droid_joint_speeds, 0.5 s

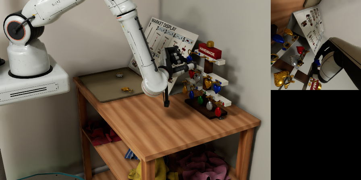R joints 40 54 105 -42 -109 -38, 698 -182 217, 99 1 10, -1 100 0, 9, tips 25 44 154, 26 86 157, 9 63 91, -14 60 82, -31 59 74. Torso joints 567. Camera -146 -1335 726, 41 81 -42, 89 -45 -1

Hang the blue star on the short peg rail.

[-0.05, 0.03, -0.12, -0.09, 0.16, 0.07, 1.00, 0.000, 0.000, 0.000, 0.000, 0.000, 0.000, 0.000, 0.000, 0.000, 0.000, 0.000, 0.000, 0.000, 0.000, 0.000, 0.000]
